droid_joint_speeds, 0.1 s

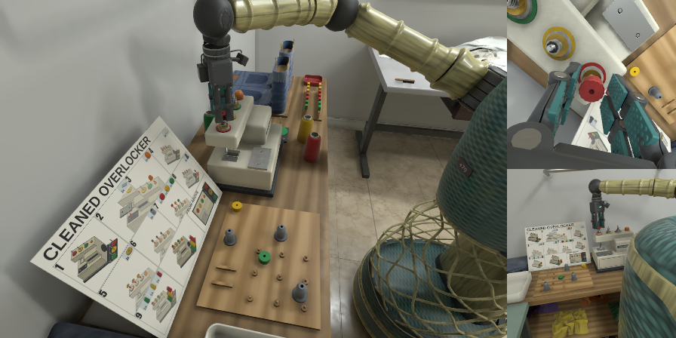R joints 112 24 79 73 -70 -95 -154, 869 -69 248, 0 0 -100, -37 93 0, 37. Torso joints 469. Base. Camera 750 582 617, 4 -75 -66, -100 -5 0

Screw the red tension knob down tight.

[0.00, 0.00, 0.00, 0.00, 0.00, 0.00, -0.02, 0.82, 0.000, 0.000, 0.000, 0.00]
